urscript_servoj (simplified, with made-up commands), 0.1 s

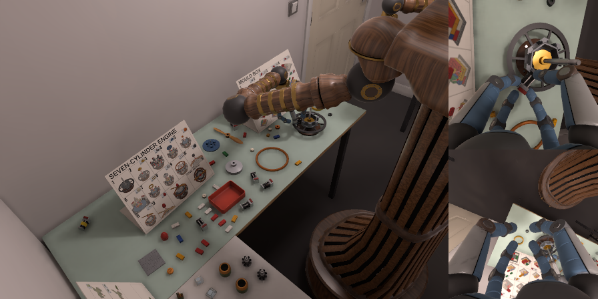R joints 76 79 -89 143 84 -100 -18, 435 -301 1116, 0 0 -100, 10 100 0, 43, tips 0 -32 179, 32 0 179, 0 31 179, -32 0 179. L joints 44 68 -107 104 79 -68 126, 571 66 883, -13 -28 -95, -41 -86 31, 50, tips 0 42 179, 20 0 181, 0 -28 179, -21 -1 181. Torso joints 443. Base. Camera -409 981 1965, 64 -32 -70, -52 -85 -9
right: servoj([1.3217, 1.3747, -1.5465, 2.4904, 1.4650, -1.7416, -0.3157])
right: rq_move(199)
right: set_thumb([0.000, -0.032, 0.179])
right: set_index([0.032, 0.000, 0.179])
right: set_middle([0.000, 0.031, 0.179])
right: set_ring([-0.032, 0.000, 0.179])
left: servoj([0.7706, 1.1900, -1.8683, 1.8148, 1.3786, -1.1930, 2.1981])
left: rq_move(189)
left: set_thumb([0.000, 0.042, 0.179])
left: set_index([0.020, 0.000, 0.181])
left: set_middle([0.000, -0.028, 0.179])
left: set_ring([-0.021, -0.001, 0.181])
set_torso([0.443])
set_base([0.000, 0.000, 0.0000])

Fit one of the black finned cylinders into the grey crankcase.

right: set_middle([0.000, 0.032, 0.179])
left: servoj([0.7700, 1.1806, -1.8758, 1.8060, 1.3667, -1.1872, 2.1951])
left: set_thumb([0.000, 0.043, 0.179])
left: set_index([0.012, -0.001, 0.177])
left: set_ring([-0.012, -0.001, 0.177])
set_base([0.000, 0.000, 0.0002])
